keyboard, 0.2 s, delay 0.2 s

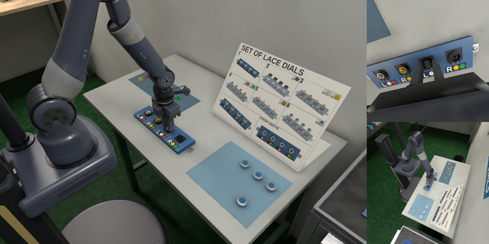R -101 674 759, 0 100 1, 64 1 -76, 24. Base. Camera 710, -4 65 76, 100 6 0

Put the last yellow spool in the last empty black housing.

> a1 r13 w3 x1
